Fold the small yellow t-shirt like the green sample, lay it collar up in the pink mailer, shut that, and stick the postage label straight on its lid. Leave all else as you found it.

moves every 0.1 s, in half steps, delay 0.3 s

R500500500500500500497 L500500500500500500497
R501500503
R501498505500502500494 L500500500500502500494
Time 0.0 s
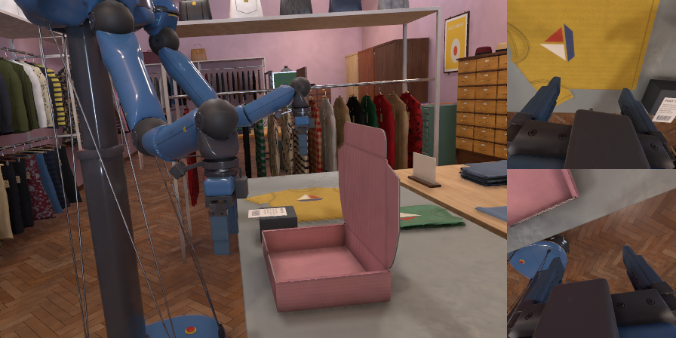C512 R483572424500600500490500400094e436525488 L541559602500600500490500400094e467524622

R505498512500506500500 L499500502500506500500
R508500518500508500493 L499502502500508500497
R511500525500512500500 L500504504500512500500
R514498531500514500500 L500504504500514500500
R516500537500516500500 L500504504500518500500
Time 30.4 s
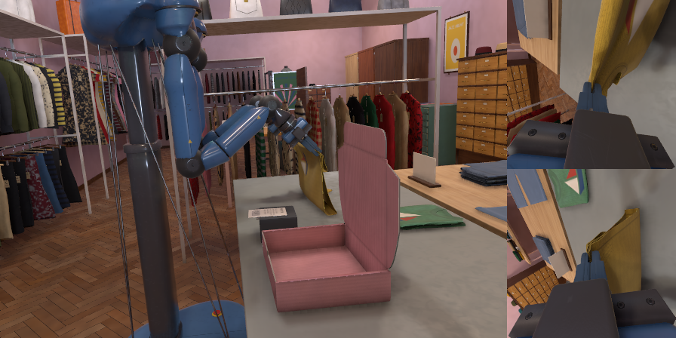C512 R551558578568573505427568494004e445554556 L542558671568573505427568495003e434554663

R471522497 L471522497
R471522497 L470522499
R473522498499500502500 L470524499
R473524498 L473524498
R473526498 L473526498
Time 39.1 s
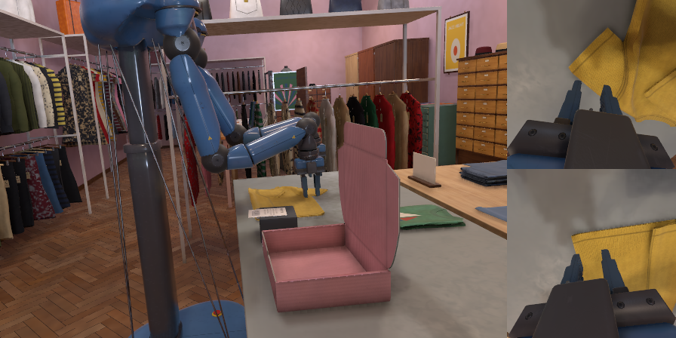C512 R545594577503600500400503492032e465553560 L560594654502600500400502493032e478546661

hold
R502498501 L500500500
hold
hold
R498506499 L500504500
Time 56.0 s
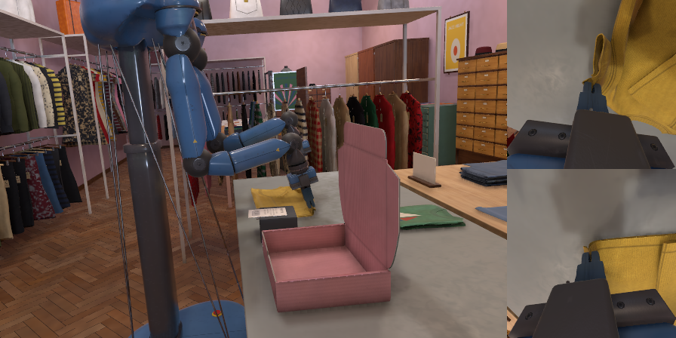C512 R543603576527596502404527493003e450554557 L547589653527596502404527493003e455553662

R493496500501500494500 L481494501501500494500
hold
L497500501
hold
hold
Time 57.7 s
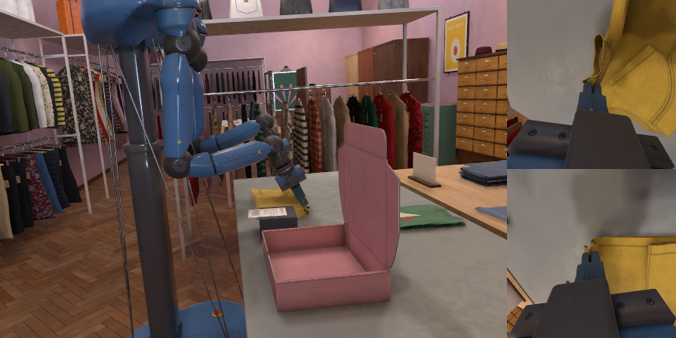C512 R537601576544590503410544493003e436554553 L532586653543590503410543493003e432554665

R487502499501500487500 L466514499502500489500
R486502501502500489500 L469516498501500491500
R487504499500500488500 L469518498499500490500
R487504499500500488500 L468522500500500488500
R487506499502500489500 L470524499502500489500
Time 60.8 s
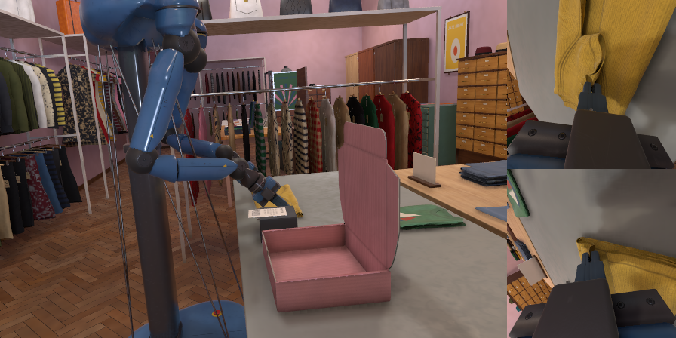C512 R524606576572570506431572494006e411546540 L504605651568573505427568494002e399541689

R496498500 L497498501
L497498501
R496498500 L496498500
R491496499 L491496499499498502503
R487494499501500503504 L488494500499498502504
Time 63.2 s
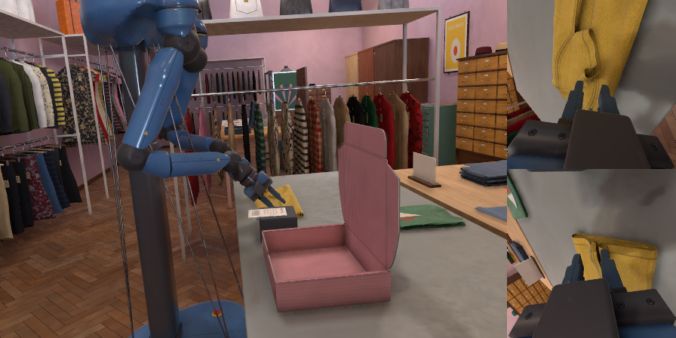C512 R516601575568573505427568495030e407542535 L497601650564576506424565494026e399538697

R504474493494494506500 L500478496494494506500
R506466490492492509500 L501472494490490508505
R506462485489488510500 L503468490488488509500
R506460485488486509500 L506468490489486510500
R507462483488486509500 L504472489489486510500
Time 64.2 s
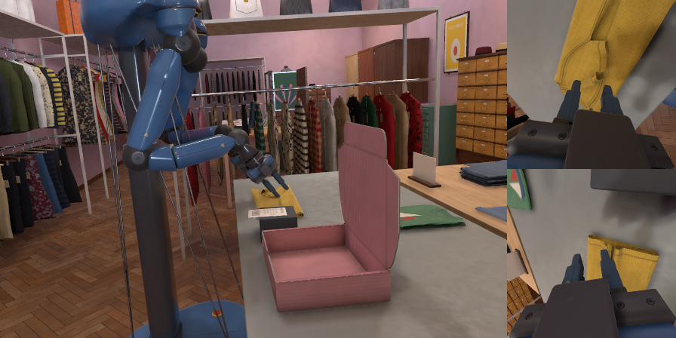C512 R519587569558581504422557473030e407544545 L498590647554584504419553473034e400541691

R508480454485478510500 L513494466488480512500
R510482448483476509500 L514494460489480510503
R510482443483474509500 L516494453488478512500
R508482442484474507500 L517494452488476512504
R506484441484472507500 L518494450488474512500
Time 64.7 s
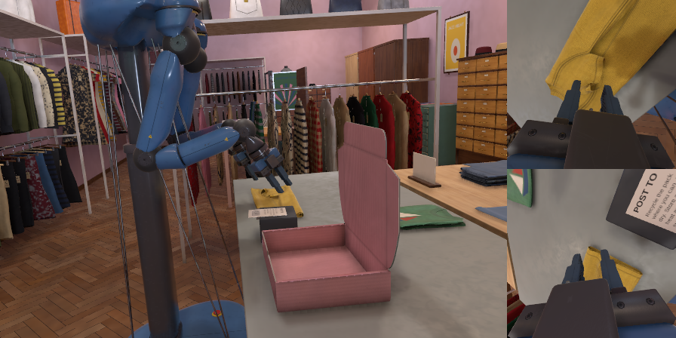C512 R521581558551586504426546451030e412547556 L501588639545589503422541453034e410547686

R507486440484472507500 L516496449488474512506
R506488441484474507500 L516496449489476510500
R505490443484474507500 L516496449489476510500
R503492446487474506500 L516496449489476510500
R503496451488474505500 L515498451491476511500
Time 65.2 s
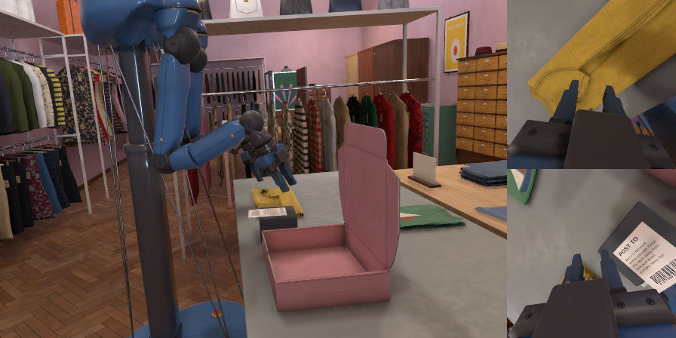C512 R523577542544590504439533428030e424551563 L505586625535594503432527432040e425553676

R502498453487474502500 L513498454492478509500
R504498454489472503500 L510498455492478509503
R504498454489472503500 L509500457494478510500
R503498451487472502500 L509502457495478509500
R501498450486470504500 L510506455495476509500
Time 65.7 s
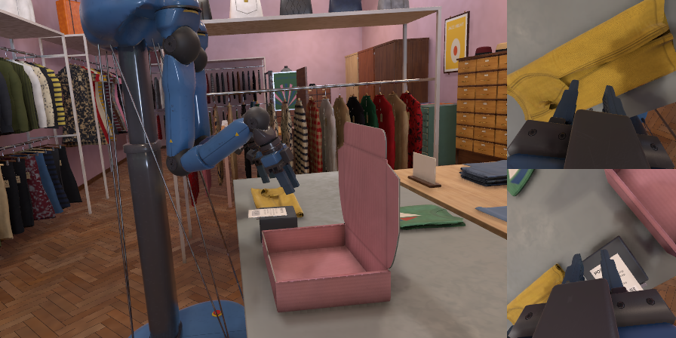C512 R524575528540592503459521411030e436554562 L509586612526597501447515416040e439554664

R501498450488468505500 L510508455497476510500
R500498452488470505500 L509510452497474510500
R500498452488470505500 L510510450496474511500
R500498452488470505500 L509512452496474511500
R501498454489470503500 L508512454495476509500
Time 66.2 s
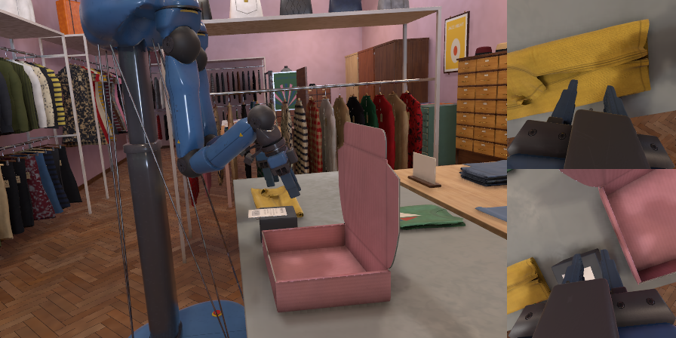C512 R525575514536593504486510402030e446554557 L512587599516599502467508406043e449553654

R502498457489472503500 L507514456495476509500
R500498461489476503500 L508514458497478510500
R500500465489478503500 L507512460498480508500
R500500468491480504500 L507510465496482507500
R501498475494482503500 L505510471497484505500
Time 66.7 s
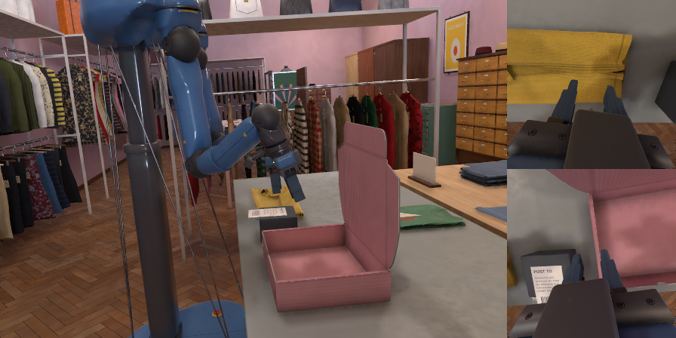C512 R525575501532595504514499401030e454554550 L515591586506600501490502401043e457550644

R500498479495486501500 L504508477498486503500
R499500486496490500500 L502506485498492503500
R501500491497494501500 L502502489499496502500
hold
R500498500
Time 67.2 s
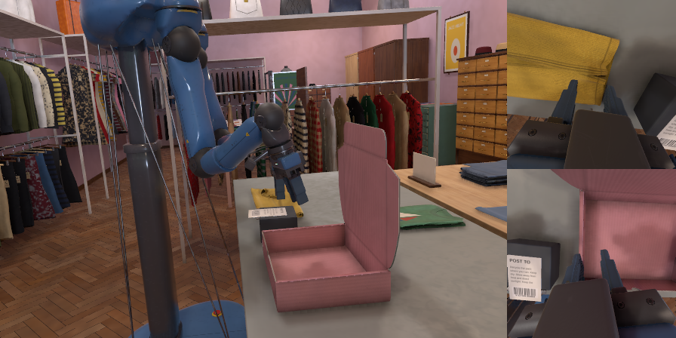C512 R526575494529596502530493405030e458553545 L517594578501600500505500400043e463547637

hold
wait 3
L500504500
L500510500
L501518503500498500500
L501522503
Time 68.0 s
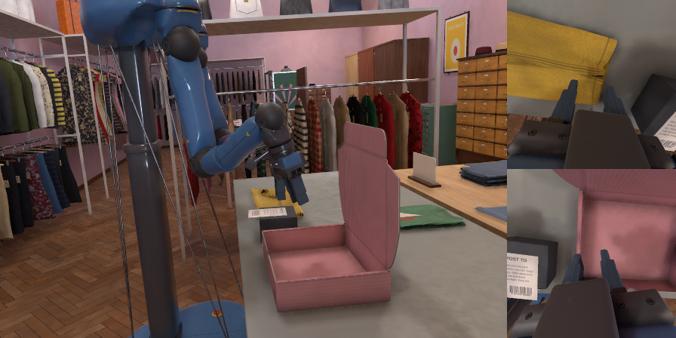C512 R526575493529596502532493405030e459553544 L517594577500600500506500400043e464547636

L501526503
L501530503
L501532503
L502532501
L502528501
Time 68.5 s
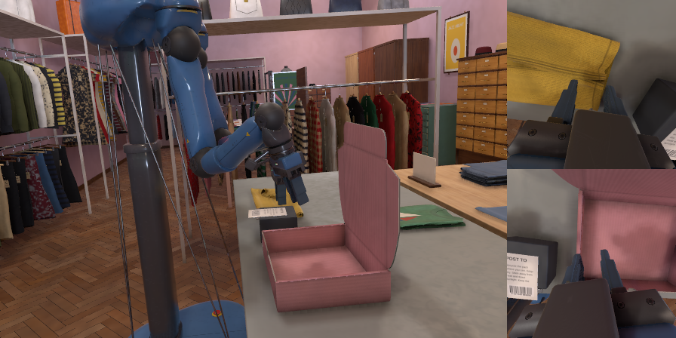C512 R526575493529596502532493405030e459553544 L517599578500600500507500400043e463547637

L501524503
L501518503
L502510501
L500504500
hold
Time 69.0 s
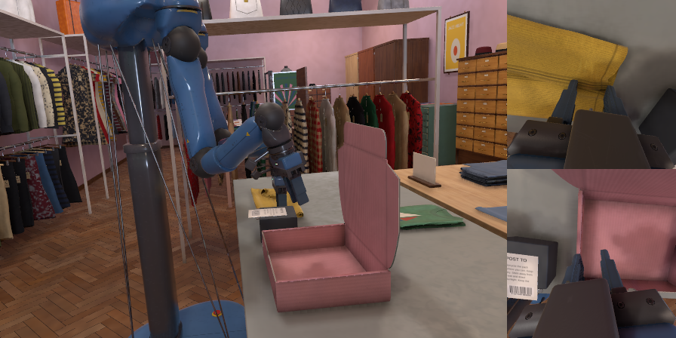C512 R526575493529596502532493405030e459553544 L517608578500600500507500400043e463547637

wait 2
L500502500
L500504500
hold
L500504500
hold
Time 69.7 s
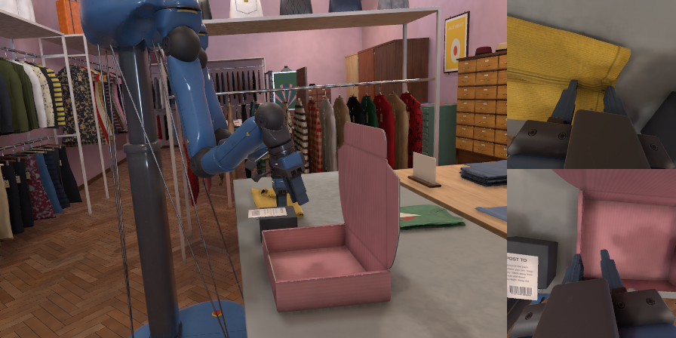C512 R526575493529596502532493405030e459553544 L517609578500600500507500400043e463547637

L500506500
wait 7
L500506500
hold
L500506500501498503503
L500506500501498503503
L499506502500500500503
L499506502500500500503
hold
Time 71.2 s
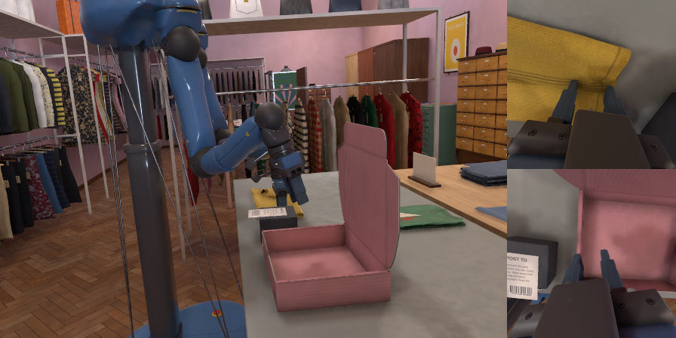C512 R525574493529596502532493405030e459553544 L517610578500600500508500400043e464547637

L500506500502500501497
hold
hold
L499506502500500500500
hold
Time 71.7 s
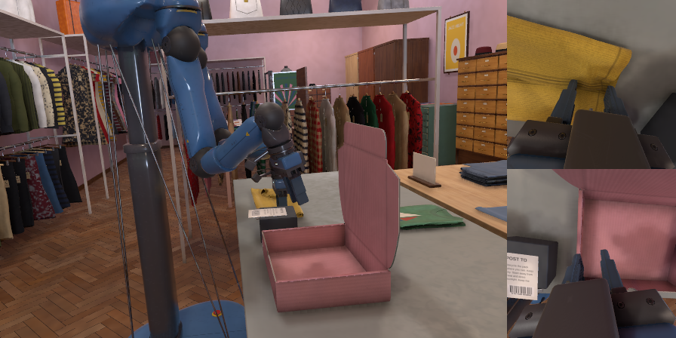C512 R525575493529596502532493405030e459553544 L518610578500600499508499400043e464547637

hold
L499506502502500501497
hold
hold
L499506502500500500497
L499508502
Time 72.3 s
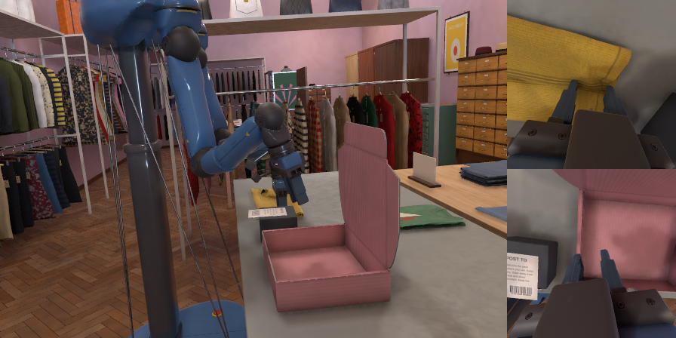C512 R525575493529596502532493405030e459553544 L518610578500600500508500400042e464547637

hold
L499506502502500501496
hold
L499506502502500501494
hold
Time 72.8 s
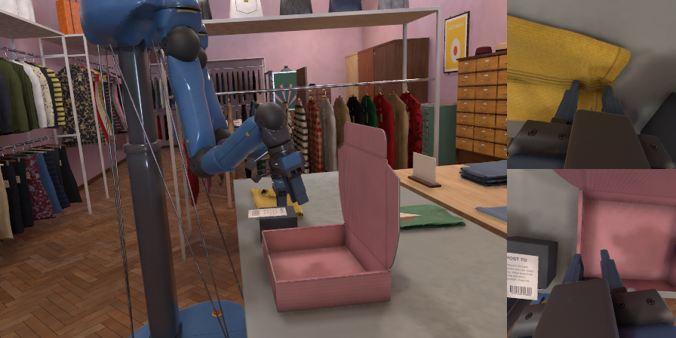C512 R525574493529596502532493405030e459553544 L518610578501600499508499400034e463547637

L498506503502500501493
hold
L499506502499500502494
L499508502
L499508502502500501491
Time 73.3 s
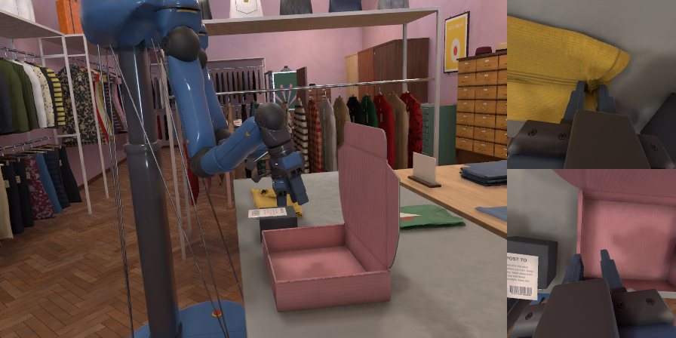C512 R526575493529596502532493405030e459553544 L518610578500600500508500400022e464547637

L499506502502500501491
hold
hold
hold
hold
L499508502
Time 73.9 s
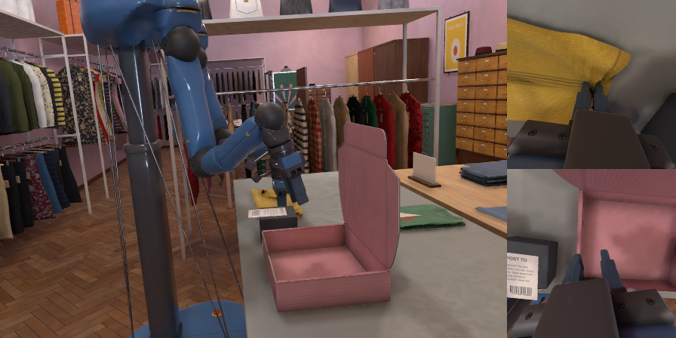C512 R526575493529596502532493405030e459553544 L518610578500600500508500400009e464547637

hold
L499506502
hold
hold
hold
hold
hold
hold
hold
hold
hold
hold
hold
hold
hold
hold
hold
L499508502
hold
L499506502
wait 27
L499502502500500500500
L498498503498500499500
L498490503496500500500
L500480504495500501495
L499472506493500500500
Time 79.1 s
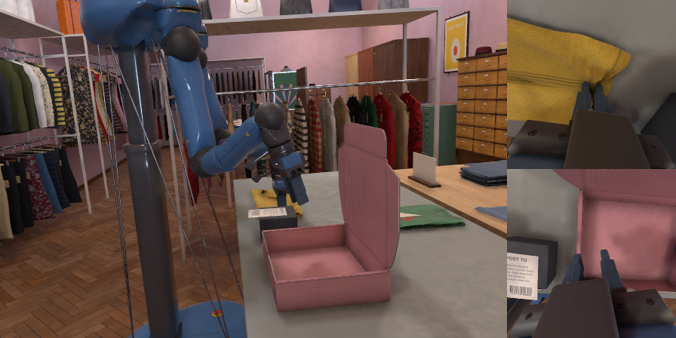C512 R526575493529596502532493405030e459553544 L517609578500600499508499400008e463547638

L498470508492500498500
L500470507492500498500
L500470507491500499500
L498470511490500501500
L499468513488500500500
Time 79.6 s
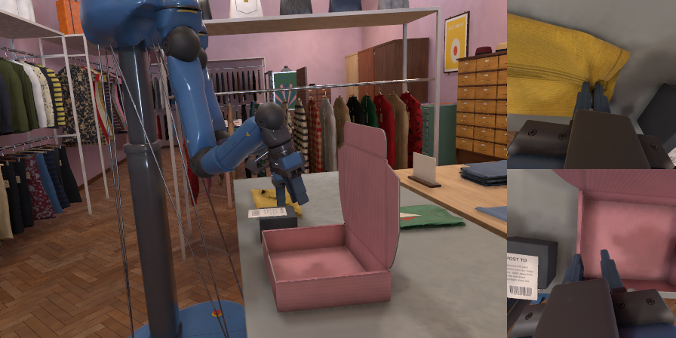C512 R526575493529596502532493405030e459553544 L517603580501600493508493401004e461549641

L500466521487500499500
L498466524485500498500
L498466527482500499500
L499466530482500499500
L498468531482500499500
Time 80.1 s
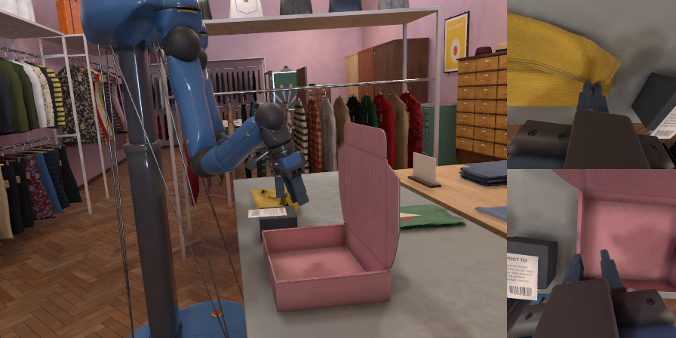C512 R526575493529596502532493405030e459553544 L517593584502598480507480402003e457551648

L498470531484500500500
L499472534484500500500
L498474538484500500500
L497474545482500499500
L498474547482500499500
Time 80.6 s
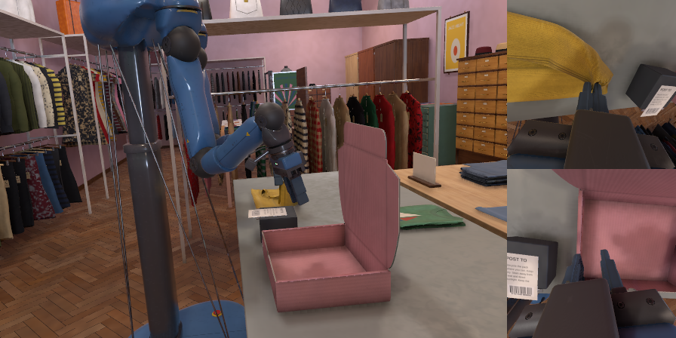C512 R526575493529596502532493405030e459553544 L517585592503594465507465406003e452553655

L499478546485500498500
L499482541487500499500
L498486531489500498500
L500490521494500499500
L499496509497500501500
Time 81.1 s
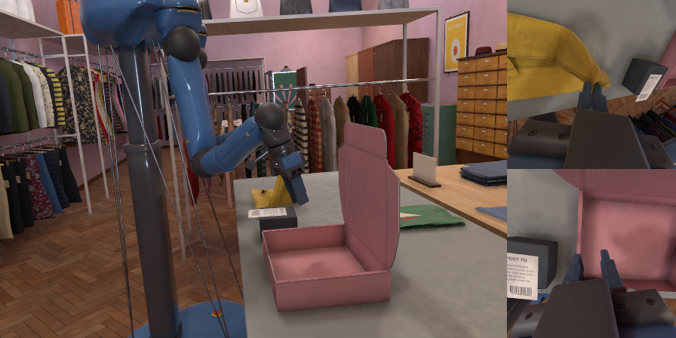C512 R526575493529596502532493405030e459553544 L516578604504587451506451413003e445554661

hold
L500500500
hold
hold
hold
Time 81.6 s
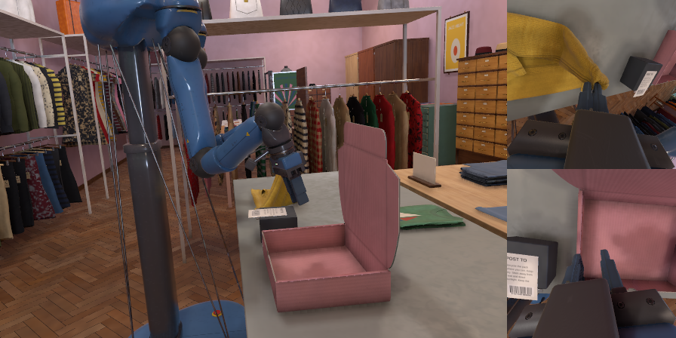C512 R526575493529596502532493405030e459553544 L516577608504585447506447415003e442554663

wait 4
L504500498
L507502495503500499500
L515506490507500500500
L521508484509500501500
L527508481511500502500
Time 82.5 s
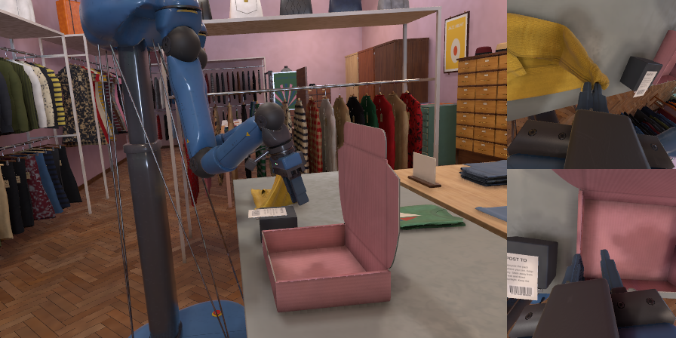C512 R526575493529596502532493405030e459553544 L516577608504585447506447415003e443554663

L528510479513500501500
L529510478513500501500
L529512475513500501500
L527512477514500499500
L524512479513500498500
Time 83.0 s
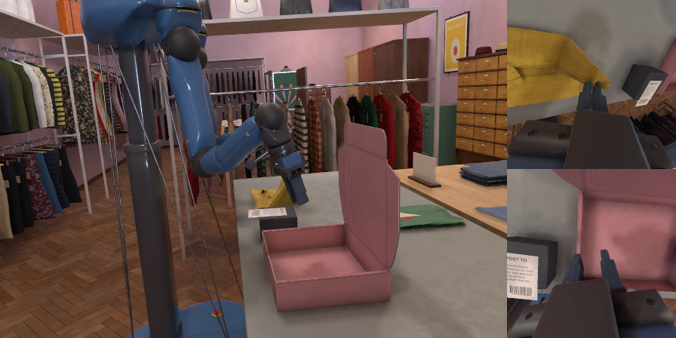C512 R526575493529596502532493405030e459553544 L522579604503590456507456411003e451553659

L521512480512500500500
L521514480512498500500
L521516480513498501500
L521516480513500501500
L519518479513500501500
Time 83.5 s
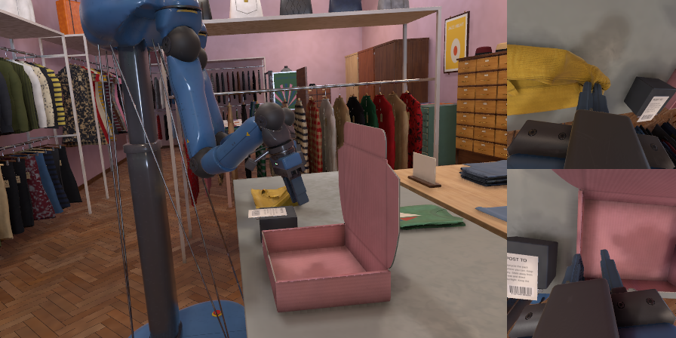C512 R526575493529596502532493405030e459553544 L529583598503594467507467406003e460551653

L518518481513500501500
L516518481513500501500
L514518480512500500500
L509518480512500500500
L506516482512500500500
